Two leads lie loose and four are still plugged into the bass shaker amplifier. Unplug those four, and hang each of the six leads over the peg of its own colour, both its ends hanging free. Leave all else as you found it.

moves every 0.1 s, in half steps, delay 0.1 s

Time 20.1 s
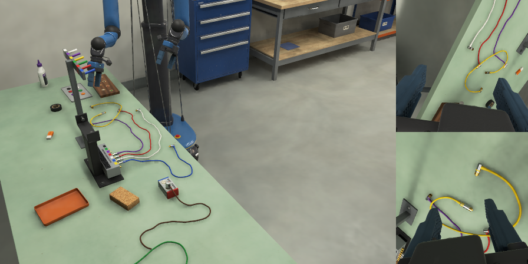C533 R352734726483590460523544587054e365691829 L449712742463583458445444438094e473694841

R523510489499470514493 L507482492487532485500
R525512490500470516500 L507482492486530487500
R525512488500468516495 L507482492486530487500
R523512489500468516500 L507482492486530487500
R525512490500468516500 L507482492486530487500
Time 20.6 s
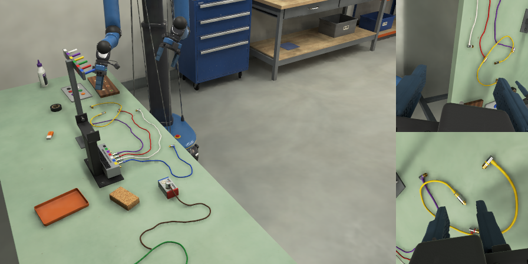C533 R359738722483587454486544589039e366692829 L451707740461582458422447468094e473694836

R525512490500468516500 L508484493487530485500
R525512488500468516500 L508484493487530485500
R525512488500470516500 L507482492486530487500
R525512488500470516497 L507482492486532487500
R525510488498468517500 L507482492485530486500
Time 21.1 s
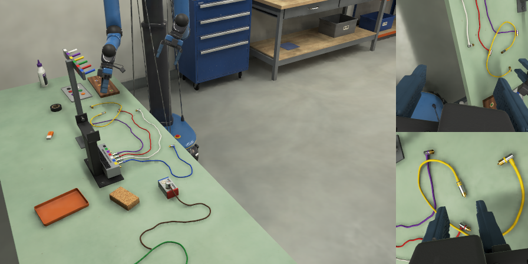C533 R366741719483585450457540581039e368691829 L453702738460582459411455496094e474694832

R523512489498468517500 L507482492485530486500
R525512490500470516500 L508482493485530486500
R525512490500470516500 L508484493485530486500
R523510489498470517500 L507484492485530486500
R525510488498470517500 L508482491486530487500
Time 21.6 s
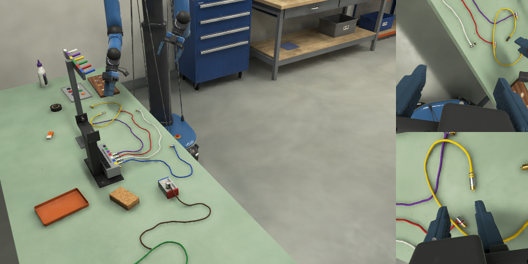C533 R372744716485582445430531564036e369691828 L455698736459582459409469529094e474693828

R525510488498470517500 L508482491486530487500
R523512489499470519500 L508484493485530486500
R526512489499468519500 L508484493485530486500
R526512489498468517500 L507482492485530486500
R525512490497470518500 L507482492485530486500
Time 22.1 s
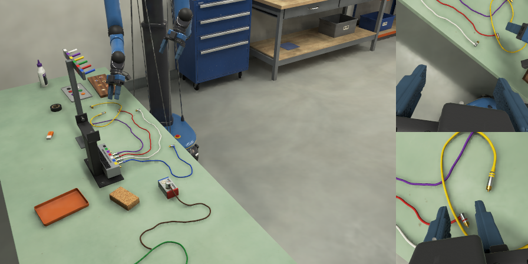C533 R380748713489579439408516537036e371691826 L457693733458581459421489560094e475692822

R525512490497470518500 L507482492485530486500
R523512489499470519500 L504488495490522490500
R525510488499470519500 L502494499
R518508492498478513500
R508504498
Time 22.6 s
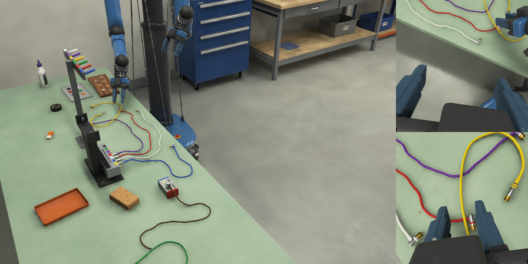C533 R386751710493576435401500511036e372690824 L458690732458581460431500572094e476691819

hold
R501498502500500500500
R498498501500500500494
R497510488
R495526468500500500488
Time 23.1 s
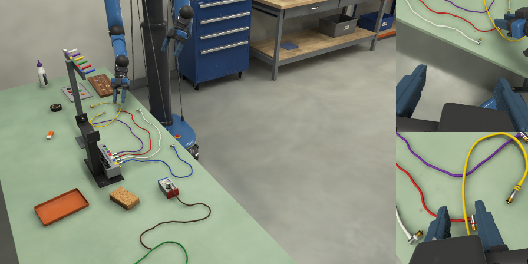C533 R386752709493576435401500511036e372689823 L458690732458581459430500572094e476691819

R492534454
R493536451500500500484
R493534456
R493532465
R495528475
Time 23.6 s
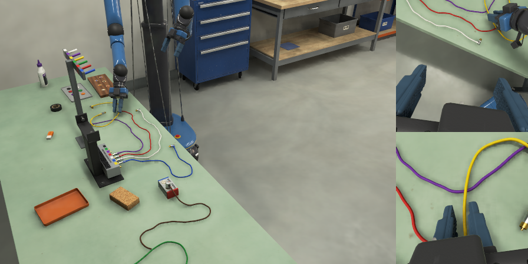C533 R385761698493576435401500510020e374683809 L458690732458581460430499572094e476691819

R497522488
R500514496
R500506500500500500480
hold
hold
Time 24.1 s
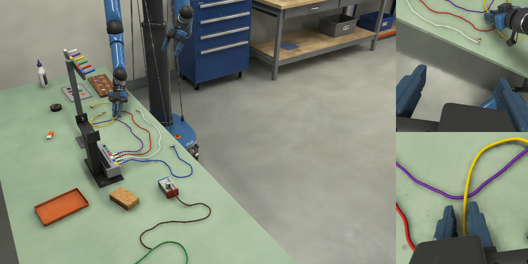C533 R384764695493575435401500510020e376677799 L458690732458581459430500572094e476691819

hold
hold
R499506498502500499500
hold
hold
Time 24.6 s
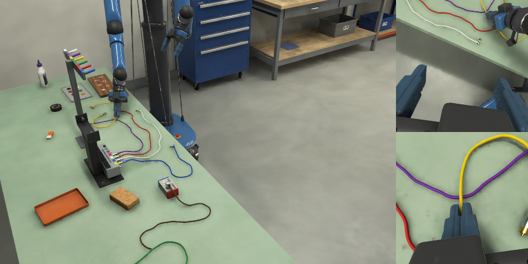C533 R384764695493576435401500511004e376677799 L458690732458581459430500572094e476691819

hold
R499478498
R499448498
R497420502498494501500
R491410512498488501500
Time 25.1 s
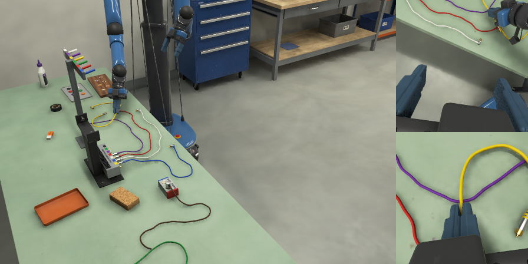C533 R384757695493576435401500510004e375680804 L458690731458581460430499572094e476691819

R486404515497484499500
R483402514499482498500
R483402514499482498500
R484402512497482499500 L502504499500498500500
R484402512498482501500 L505518509498484501500
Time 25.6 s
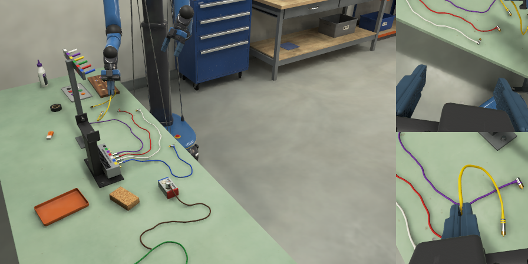C533 R380731699504575434400501495004e370687817 L458690732458581459430500572094e476691819

R485400513500482500500 L509530520498470501500
R485400518500480500500 L513536527497466499500
R484402521497480499500 L513536527497464499500
R484406523497480499500 L511538526498464501500
R483408526499478498500 L513538527500464500500
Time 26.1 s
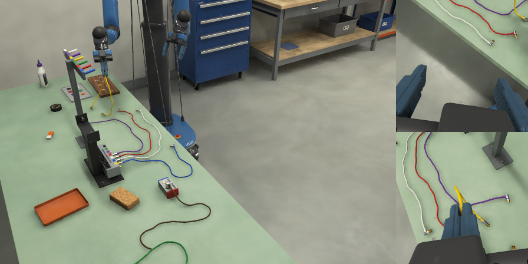C533 R376705704516574435403500477004e366688817 L461699738471580448413500549094e474694834

R481412532500476500500 L513538527500464500500
R482418541498472501500 L513538527498462501500
R483428551497470499500 L513538527498462501500
R481438559499468498500 L514536529497464499500
R480452569499466498500 L513536530497464499500
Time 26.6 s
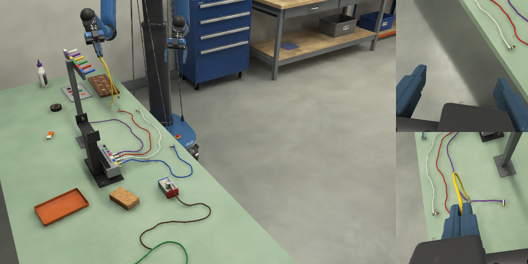C533 R370682717533573440413500451004e360686815 L465710746492579440401500512094e474694855

R480462574499464498500 L512534528498466501500
R481468576497464499500 L508522518500480500500
R483472570497468499500
R490482543500480500500
R499494514502492499500 L501500497500500500500
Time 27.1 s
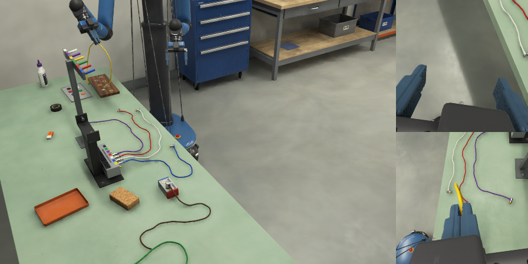C533 R365674734549572450429499430004e355687818 L467715750502579439400500497094e475693861

hold
L500500500
hold
hold
hold
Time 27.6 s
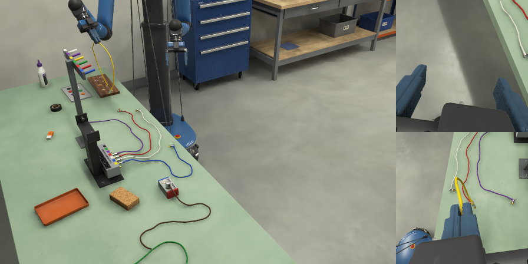C533 R365673734550572451430500428004e354687817 L467715750502579439400500496094e475693861

hold
hold
hold
hold
hold
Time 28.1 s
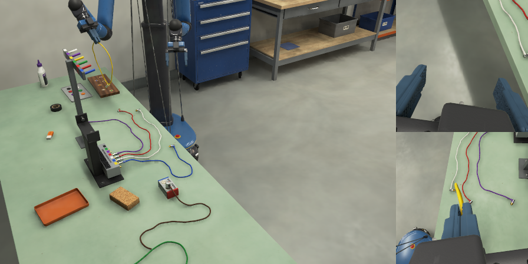C533 R365673734550572451430500428004e354687817 L467715750502579439400500496094e475693861

hold
hold
hold
hold
hold
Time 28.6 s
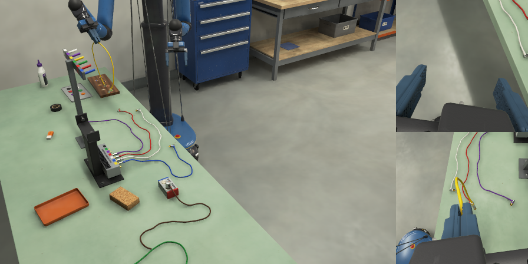C533 R365673734550572451430500428004e354687817 L467715750502579439400500496094e475693861

hold
hold
hold
hold
hold
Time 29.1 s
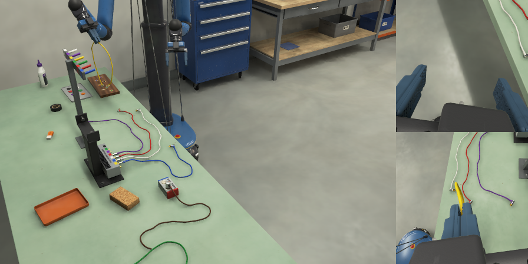C533 R365673734550572451430500428004e354687817 L467715750502579439400500496094e475693861

hold
hold
hold
hold
hold
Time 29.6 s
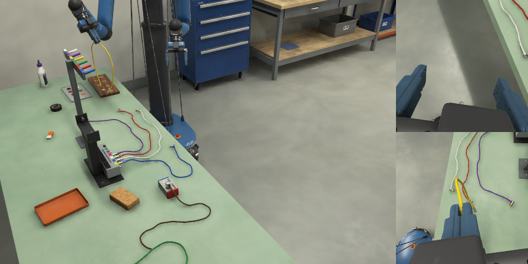C533 R365673734550572451430500428004e354687817 L467715750502579439400500496094e475693861

hold
hold
hold
hold
hold
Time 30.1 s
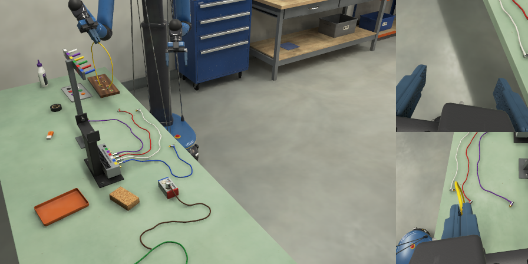C533 R365673734550572451430500428004e354687817 L467715750502579439400500496094e475693861

hold
hold
hold
hold
hold
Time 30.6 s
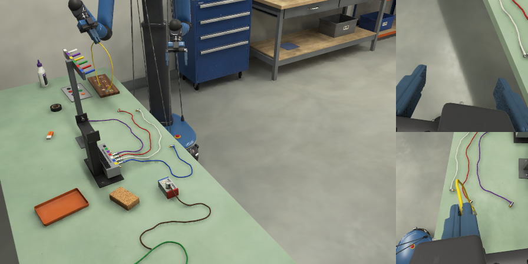C533 R365673734550572451430500428004e354687817 L467715750502579439400500496094e475693861

hold
hold
hold
hold
hold
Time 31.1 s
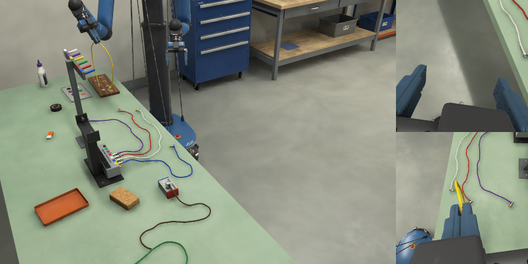C533 R365673734550572451430500428004e354687817 L467715750502579439400500496094e475693861

hold
hold
hold
R500498500
R500490500e499490498 L500490500e500490500
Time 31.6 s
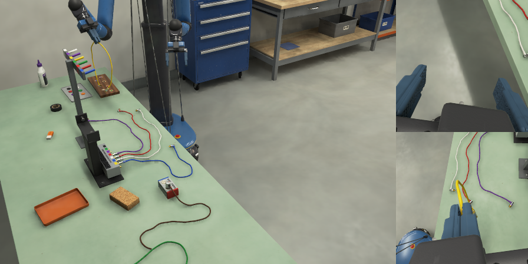C533 R365673734550572451430500428004e354687817 L467715750502579439400500496094e475693861

R500474500e500474500 L500474500e500474500
R498460501e500460500 L500460500e500462500
R499456503e499458498 L501456502e500458500
R501460502e500460500 L501460502e500460500
R500472500e501470502 L500472500e501468502
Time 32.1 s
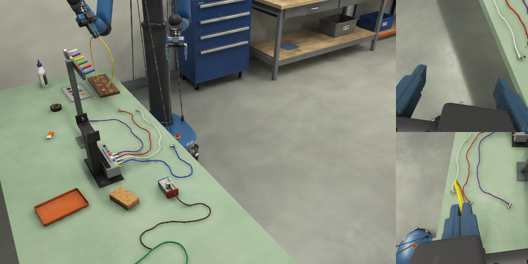C533 R365665735550572451430500428004e354680817 L467706750502579439400500496094e475686861

hold
R500498500
hold
L500498500
hold
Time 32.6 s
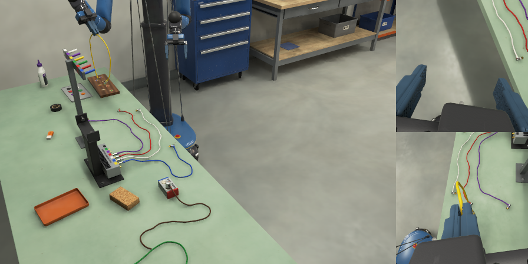C533 R365662734550572451430500429004e354676817 L467704749502579439400500496094e475682861

hold
B501502498
B502506495
B503512490
B504517486
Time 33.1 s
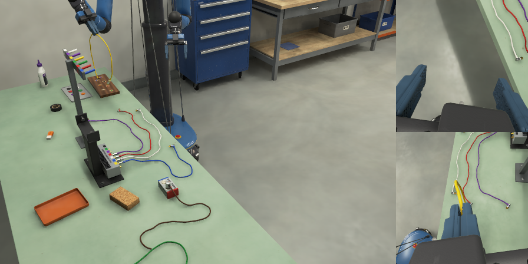C533 R365662735549572451429500430004e356676817 L467704748501579439400500498094e478682859

B506522481
B508527477
B510532472
B511536468
B513540465
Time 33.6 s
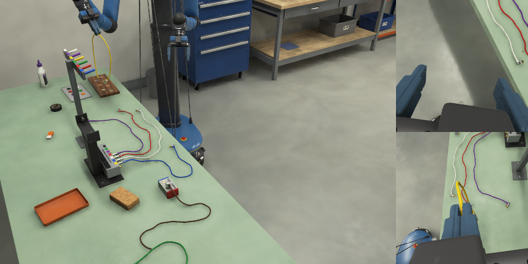C533 R368662734544572446423500437004e366676818 L471704738495579439400500508094e492682848

B514545461
B515549458
B517552455
B518556452
B519559448
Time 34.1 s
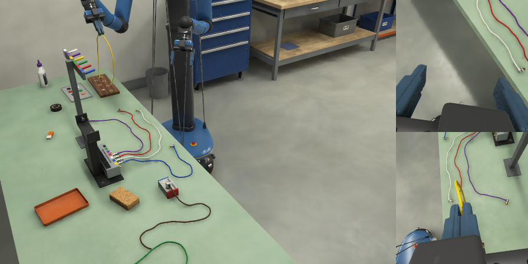C533 R373662733535572440413500450004e385676816 L475704720485579440403500524094e514682825

B520561446
B521563444
B522566443
B523567441
B523568440
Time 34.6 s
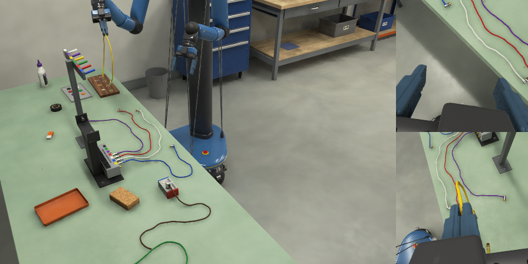C533 R379662731521572434405500470004e408676809 L476704696473579445410500544094e536682790

B523569439
B523570439
B523569439
B523570439
B523569440
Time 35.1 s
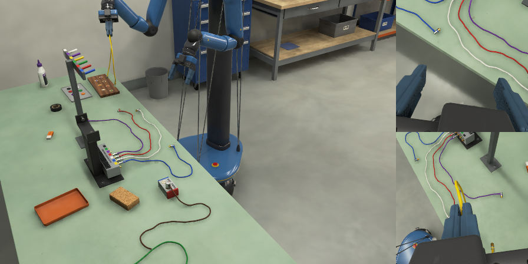C533 R385662726505572431400500493004e431676796 L470704670461579453423500564094e551682748

B523568441
B523566442
B521564443
B520562445
B519560448
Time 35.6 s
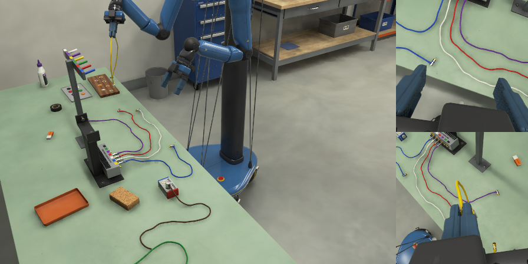C533 R388662721491572431401500513004e446676782 L461704649452579462437500578094e555682714

R499500503 B519557451
B517554453
B516551456
B515546459
B514542463
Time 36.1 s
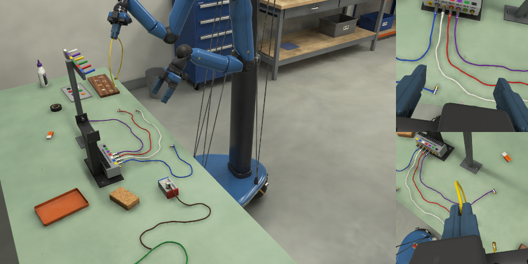C533 R391662716479572434405500531004e459676765 L449704632446579471452500588094e553682678

B512538467
B510534471
B508529474
B507524479
B506520483
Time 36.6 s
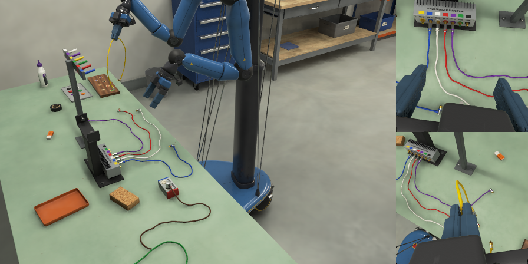C533 R392662713471572437409500542004e466676752 L440704622443579478463500593094e548682652

B504515488
B502509492
hold
hold
hold
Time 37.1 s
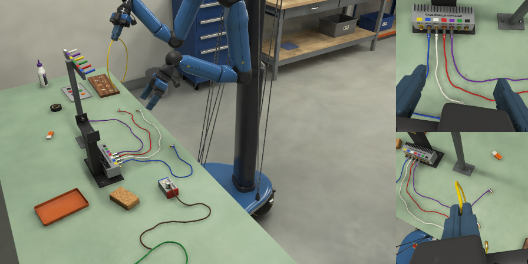C533 R392662712469572438410500544004e467676749 L437704621442579479466500594094e546682647

hold
hold
hold
hold
hold
